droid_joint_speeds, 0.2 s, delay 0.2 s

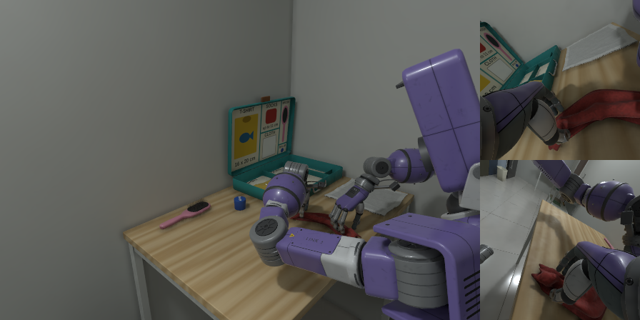R joints 129 48 -91 112 108 -54 -26, 472 -45 29, 0 3 -100, 8 100 3, 38, tips 15 21 124, 21 73 125, 4 73 125, -13 74 122. L joints 112 27 -65 85 70 -67 7, 637 12 30, 2 -3 -100, -69 72 -4, 38, tips 15 -20 124, 21 -73 125, 4 -74 125, -13 -74 122. Torso joints 247. Base. Camera -159 661 581, 85 -42 -33, -45 -89 -2

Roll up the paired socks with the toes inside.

[0.18, 0.07, -0.06, 0.12, -0.07, 0.11, 0.36, 0.59, 0.000, 0.000, 0.000, 0.000, 0.000, 0.000, 0.000, 0.000, 0.000, 0.000, 0.000, 0.000, 0.09, 0.08, 0.08, 0.05, 0.12, -0.11, -0.08, 0.59, 0.000, 0.000, 0.000, 0.000, 0.000, 0.000, 0.000, 0.000, 0.000, 0.000, 0.000, 0.000, 0.000, 0.000, 0.000, 0.00]
